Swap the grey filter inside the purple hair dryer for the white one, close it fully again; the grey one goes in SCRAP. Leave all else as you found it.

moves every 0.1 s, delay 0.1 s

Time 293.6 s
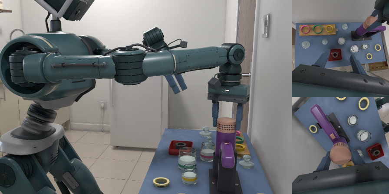C511 R560572475499600500418499557057e491522451 L533553528545587478455500410063e512531610

R501500500500515499500
R501500501500514499500
R501501501500511499500
hold
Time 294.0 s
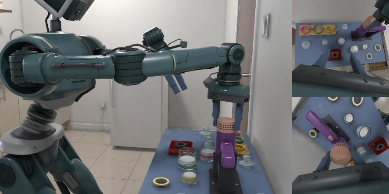C511 R560572475500600500424500565057e490522450 L533553528545587478455500410063e512531610

hold
R501501501499505500523
hold
R500501500
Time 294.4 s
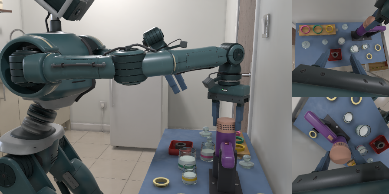C511 R561572476500600500426500568070e491522451 L533553528545587478455500410063e512531610

hold
R500498499500500500500 L500500500
R500490499501496500500
R498479499501491499500
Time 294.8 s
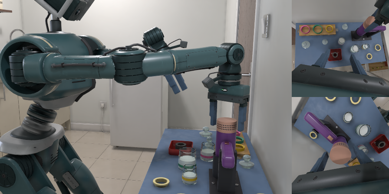C511 R561571475500600500425500567079e490522450 L533553528545587478455500410063e512531610

R492469496499488496500
R485465492498488493500
R478472488497490490500e478485457
R472484485497493488500
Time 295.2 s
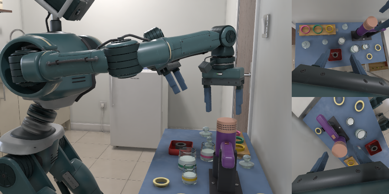C511 R555558473510599498416509553079e485515438 L533553528545587478455500410063e512531610

R467489484497493487500
R464488483497492485500
R463487483496492484500
R463487483496492484500
